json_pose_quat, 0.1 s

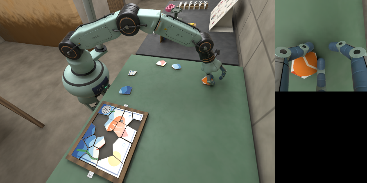R 683 339 22, 41 19 -89, 77 -60 22, 35, tips 0 -25 147, 22 13 147, -21 13 146. Base. Camera 696 -305 596, -46 46 -76, 80 58 -14
{"arm": {"position": [0.683, 0.339, 0.022], "rotation": [0.010, 0.864, 0.447, 0.230], "gripper": 0.035, "thumb": [0.000, -0.025, 0.147], "index": [0.022, 0.013, 0.147], "middle": [-0.021, 0.013, 0.146]}, "base": [0.000, 0.000, 0.000]}

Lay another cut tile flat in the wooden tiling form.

{"arm": {"position": [0.652, 0.325, 0.021], "rotation": [0.009, 0.870, 0.450, 0.201], "middle": [-0.022, 0.012, 0.147]}}
